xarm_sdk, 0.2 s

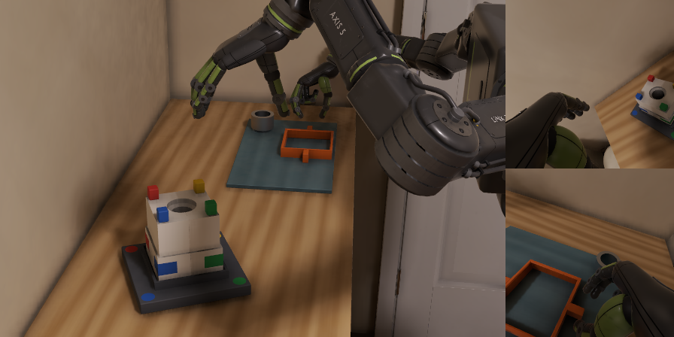R 396 -625 67, -1 42 -91, 100 -1 -2, 39, tips 15 20 124, 24 74 125, 6 74 125, -10 40 67, -21 39 59. L 464 227 409, 0 0 -100, -100 0 0, 96, tips 15 12 123, 21 -106 124, 4 -106 125, -13 -107 122, -28 -104 102. Base. Camera 327 1281 823, 10 -90 -43, -99 -12 0
right.set_servo_cartesian([396.3, -625.5, 66.9, -179.0, -25.0, 89.2])
right.set_gripper_position(346)
right.move_thumb(15.4, 20.0, 123.9)
right.move_index(23.5, 74.1, 125.1)
right.move_middle(6.3, 74.2, 125.4)
right.move_ring(-10.3, 40.4, 66.6)
right.move_little(-21.1, 39.5, 59.3)
left.set_servo_cartesian([463.8, 227.2, 409.3, 179.9, 0.0, -90.0])
left.set_gripper_position(850)
left.move_thumb(15.1, 12.0, 123.1)
left.move_index(21.1, -105.6, 124.2)
left.move_middle(4.0, -106.2, 125.3)
left.move_ring(-12.5, -106.9, 121.5)
left.move_little(-28.1, -104.4, 102.2)
base.move(0.0, 0.0, 0.0)

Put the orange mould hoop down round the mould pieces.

right.set_servo_cartesian([397.4, -619.4, 49.3, -179.0, -25.0, 89.2])
right.set_gripper_position(273)
right.move_thumb(15.4, 24.0, 123.9)
right.move_index(23.5, 70.1, 125.1)
right.move_middle(6.3, 69.2, 125.4)
right.move_ring(-10.3, 40.5, 66.8)
right.move_little(-21.5, 39.5, 58.6)
left.set_servo_cartesian([463.9, 226.8, 409.3, 179.9, 0.0, -90.0])
base.move(-0.1, 0.1, 0.0)
